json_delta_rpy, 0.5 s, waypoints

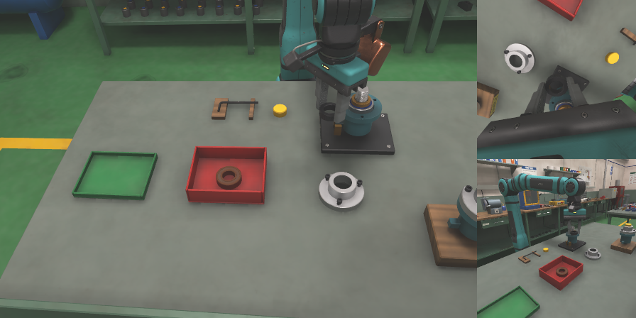R 538 88 124, 1 0 -100, -72 -70 0, 40. Camera 1178 55 662, -67 -16 -73, -16 98 -7

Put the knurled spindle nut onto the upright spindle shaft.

{"arm": {"position": {"x": -62.5, "y": 61.6, "z": 32.9}, "rotation": {"roll": 0.5, "pitch": 0.6, "yaw": 48.3}, "grip": 0.00}}
